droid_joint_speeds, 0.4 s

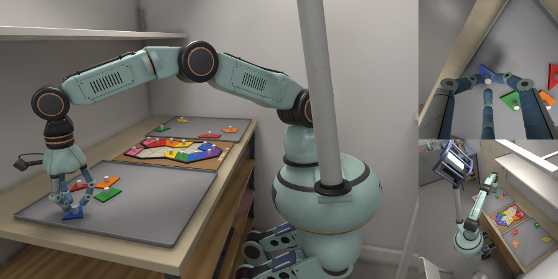R joints -40 51 47 -7 73 126, 500 426 42, 0 1 -100, 9 -100 -1, 27, tips 0 -21 146, 19 11 147, -19 10 147. Torso joints 154. Base. Camera -13 917 404, 28 -90 -33, -96 -28 -4

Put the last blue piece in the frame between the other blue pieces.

[0.01, 0.03, 0.02, 0.00, -0.05, 0.00, 0.91, 0.000, 0.017, 0.000, -0.016, -0.011, 0.000, 0.020, -0.011, 0.000, 0.000, 0.000, 0.000, 0.000]
